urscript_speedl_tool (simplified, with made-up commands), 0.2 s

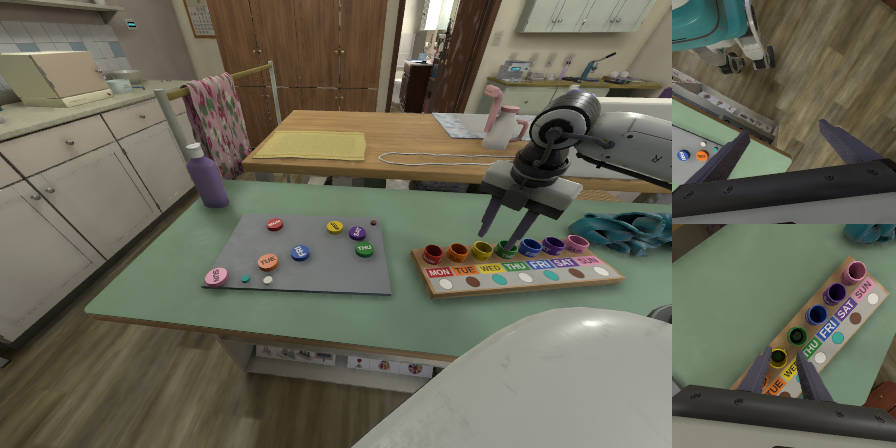R 361 346 367, 16 98 12, 63 0 -78, 45. L -392 180 39, 0 100 0, -85 0 -52, 128. Head -32 40. Camera 1363, 0 64 77, 100 0 0

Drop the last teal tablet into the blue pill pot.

right: speedl(in_tool([-0.189, -0.125, -0.040, 0.06, -0.01, -0.21]), a=5)
right: rq_move(202)
left: speedl(in_tool([0.000, 0.000, 0.000, 0.00, 0.00, 0.00]), a=5)
left: rq_move(0)
set_head([0.00, 0.00])
